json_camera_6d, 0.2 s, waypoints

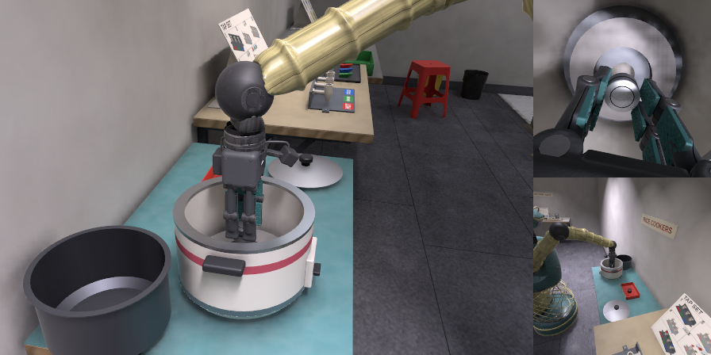R -38 77 736, -3 88 47, -19 46 -87, 37. Camera 545, 3 -88 -47
{"arm": {"position": [-0.038, 0.077, 0.736], "rotation": [0.981, 0.115, -0.154, -0.190, 0.460, -0.867], "gripper": 0.037}}

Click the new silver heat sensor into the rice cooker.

{"arm": {"position": [-0.039, 0.097, 0.747], "rotation": [0.981, 0.117, -0.152, -0.189, 0.460, -0.867], "gripper": 0.028}}
